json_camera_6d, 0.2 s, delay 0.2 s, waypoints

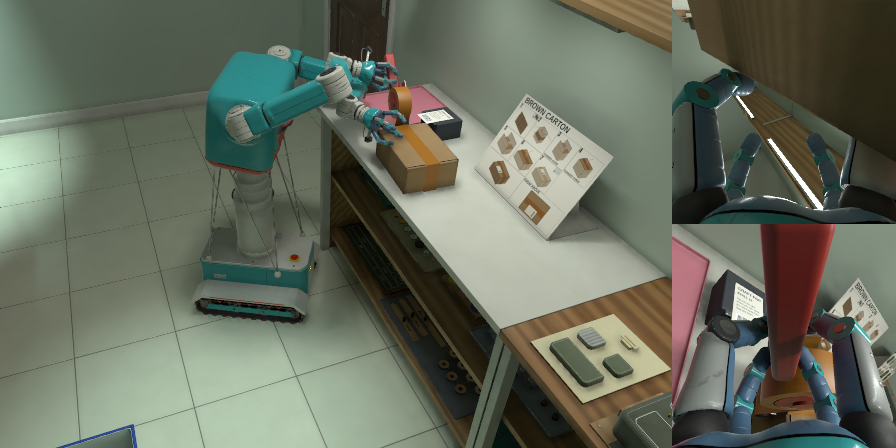R 206 -523 2128, 97 21 16, 2 56 -83, 26, tips 0 -19 123, 21 0 123, 0 20 123, -21 0 122. L 203 -310 1976, 77 48 -41, 39 16 91, 65, tips 0 39 123, 40 0 123, 0 -39 124, -40 0 123. Base. Camera 1112, 2 -79 -61
{"right": {"position": [0.206, -0.523, 2.128], "rotation": [0.261, -0.801, -0.538, 0.017, 0.562, -0.827], "gripper": 0.026, "thumb": [0.000, -0.019, 0.123], "index": [0.021, 0.000, 0.123], "middle": [0.000, 0.020, 0.123], "ring": [-0.021, 0.000, 0.122]}, "left": {"position": [0.203, -0.310, 1.976], "rotation": [-0.502, 0.863, 0.063, 0.386, 0.159, 0.909], "gripper": 0.065, "thumb": [0.000, 0.039, 0.123], "index": [0.040, 0.000, 0.123], "middle": [0.000, -0.039, 0.124], "ring": [-0.040, 0.000, 0.123]}, "base": [0.000, 0.000, 0.000]}

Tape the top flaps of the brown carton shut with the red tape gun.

{"right": {"position": [0.203, -0.555, 2.119], "rotation": [0.276, -0.775, -0.569, 0.017, 0.596, -0.803], "gripper": 0.011, "thumb": [0.002, 0.010, 0.104], "index": [-0.022, 0.003, 0.085], "middle": [0.007, -0.024, 0.081], "ring": [0.017, 0.004, 0.092]}, "left": {"position": [0.204, -0.301, 1.984], "rotation": [-0.512, 0.858, 0.038, 0.373, 0.183, 0.910], "gripper": 0.071, "thumb": [0.000, 0.046, 0.122], "index": [0.040, 0.000, 0.124], "middle": [0.000, -0.040, 0.124], "ring": [-0.040, 0.000, 0.124]}, "base": [0.000, 0.000, 0.000]}
